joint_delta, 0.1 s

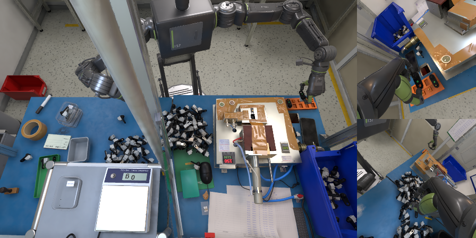R joints 69 63 -36 101 115 -100 -40, 396 -279 235, -2 0 -100, 9 100 0, 6, tips 15 32 125, 15 62 126, 7 43 74, -10 40 66, -21 39 59. L joints 93 81 -91 82 97 -60 -13, 487 513 112, -8 2 -100, -97 21 8, 32, tips 15 -15 109, 16 -78 108, 6 -45 62, -10 -43 56, -22 -42 51. Torso joints 445. Base. Camera 863 -198 1014, -41 7 -91, 23 97 -3

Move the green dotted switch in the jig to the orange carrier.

R497502500502500502498501t500500500i499500500m500500500l500500500 L461490484462537532438485t500492498i501507499m500501501r500500500l500500500 T502 B500500500
